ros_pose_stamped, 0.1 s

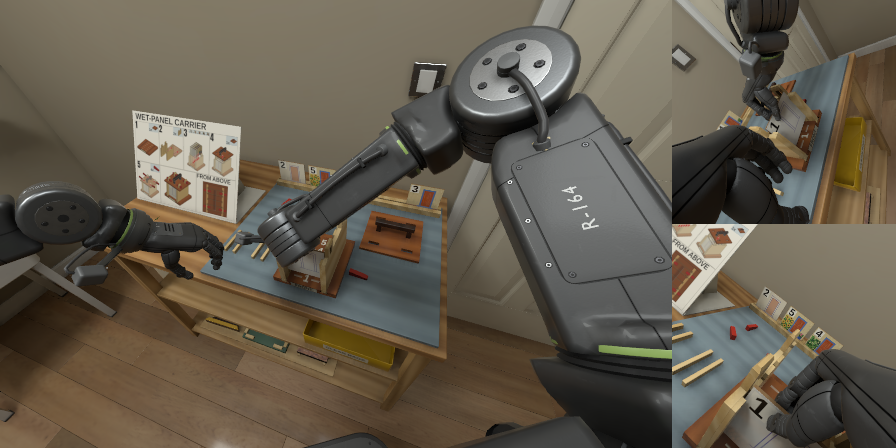R 502 -4 144, 15 12 -98, 92 -38 9, 0, tips 12 31 104, 17 43 106, 3 42 104, -11 41 102, -23 40 92. L 444 170 191, 0 0 -100, -35 94 0, 32, tips 12 -17 104, 18 -62 105, 3 -61 105, -11 -62 102, -23 -64 92. Base. Head -12 44. Camera 134 -15 563, 70 -15 -70, -21 -98 0
right_pose: {position: {x: 0.5016, y: -0.0038, z: 0.1444}, orientation: {x: -0.824, y: -0.558, z: -0.096, w: 0.009}}
right_gripper: {position: 0.0000}
right_thumb: {thumb_x: 0.0121, thumb_y: 0.0310, thumb_z: 0.1044}
right_index: {index_x: 0.0168, index_y: 0.0435, index_z: 0.1058}
right_middle: {middle_x: 0.0029, middle_y: 0.0425, middle_z: 0.1043}
right_ring: {ring_x: -0.0109, ring_y: 0.0407, ring_z: 0.1024}
right_little: {little_x: -0.0228, little_y: 0.0398, little_z: 0.0918}
left_pose: {position: {x: 0.4442, y: 0.1698, z: 0.1907}, orientation: {x: -0.175, y: 0.984, z: 0.000, w: 0.002}}
left_gripper: {position: 0.0325}
left_thumb: {thumb_x: 0.0124, thumb_y: -0.0166, thumb_z: 0.1043}
left_index: {index_x: 0.0179, index_y: -0.0621, index_z: 0.1049}
left_middle: {middle_x: 0.0033, middle_y: -0.0613, middle_z: 0.1054}
left_ring: {ring_x: -0.0108, ring_y: -0.0622, ring_z: 0.1021}
left_little: {little_x: -0.0229, little_y: -0.0636, little_z: 0.0919}
base: {forward: 0.0000, left: 0.0000, turn_left: 0.000}
head: {pan: -0.210, tilt: 0.769}

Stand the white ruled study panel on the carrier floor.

right_pose: {position: {x: 0.5016, y: -0.0036, z: 0.1247}, orientation: {x: -0.824, y: -0.558, z: -0.097, w: 0.010}}
right_thumb: {thumb_x: 0.0121, thumb_y: 0.0421, thumb_z: 0.1004}
right_index: {index_x: 0.0168, index_y: 0.0375, index_z: 0.1028}
right_middle: {middle_x: 0.0033, middle_y: 0.0396, middle_z: 0.1027}
right_ring: {ring_x: -0.0106, ring_y: 0.0395, ring_z: 0.1019}
right_little: {little_x: -0.0227, little_y: 0.0398, little_z: 0.0918}
left_pose: {position: {x: 0.4443, y: 0.1697, z: 0.1906}, orientation: {x: -0.175, y: 0.984, z: 0.001, w: 0.002}}
left_gripper: {position: 0.0329}
left_thumb: {thumb_x: 0.0123, thumb_y: -0.0167, thumb_z: 0.1043}
left_index: {index_x: 0.0179, index_y: -0.0629, index_z: 0.1054}
left_middle: {middle_x: 0.0032, middle_y: -0.0614, middle_z: 0.1054}
left_ring: {ring_x: -0.0108, ring_y: -0.0623, ring_z: 0.1021}
left_little: {little_x: -0.0233, little_y: -0.0635, little_z: 0.0921}
base: {forward: 0.0000, left: 0.0000, turn_left: 0.001}
